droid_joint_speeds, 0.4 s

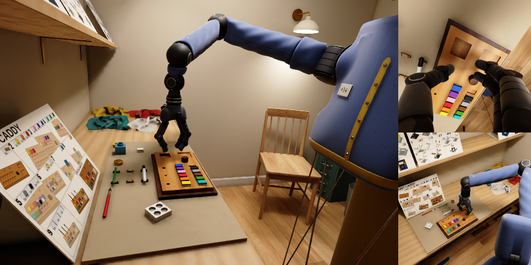R joints 112 40 -123 112 -69 9 -51, 708 -252 893, -2 -2 -100, -88 -48 3, 43, tips 0 -34 177, 15 32 178, -15 32 178. Torso joints 659. Base. Camera 740 645 1237, -15 -94 -30, -99 13 8

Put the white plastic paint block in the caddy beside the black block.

[-0.03, 0.06, -0.07, -0.53, 0.03, 0.15, -0.65, 0.72, 0.000, 0.000, 0.000, 0.000, 0.000, 0.000, 0.000, 0.000, 0.000, 0.000, 0.000, 0.000, 0.000]
